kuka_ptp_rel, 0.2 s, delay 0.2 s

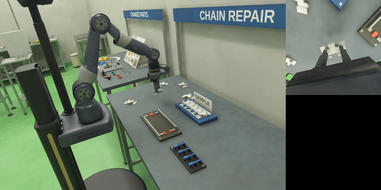R joints 1 33 93 0 54 35, 491 -4 95, 1 0 -100, -58 -81 -1, 41. Torso joints 518. Base. Camera 58 -1118 614, 26 87 -41, 92 -35 -15

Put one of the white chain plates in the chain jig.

PTP_REL {A1 7.53, A2 -2.56, A3 4.07, A4 0.48, A5 -1.78, A6 8.28}
GRIP(31.0)
